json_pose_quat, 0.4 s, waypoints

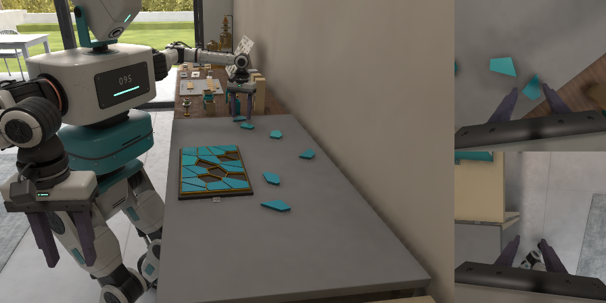R 390 -421 142, 0 0 -100, -86 -50 0, 55. L 204 650 25, 0 0 -100, -100 -4 0, 67. Base. Camera 838 -666 568, -42 79 -45, 88 47 0
{"right": {"position": [0.390, -0.421, 0.142], "rotation": [0.000, 0.867, -0.498, 0.000], "gripper": 0.055}, "left": {"position": [0.204, 0.650, 0.025], "rotation": [0.001, 0.721, -0.692, 0.001], "gripper": 0.067}, "base": [0.000, 0.000, 0.000]}

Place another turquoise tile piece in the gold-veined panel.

{"left": {"position": [0.204, 0.650, 0.019], "rotation": [0.001, 0.724, -0.689, 0.001], "gripper": 0.027}}
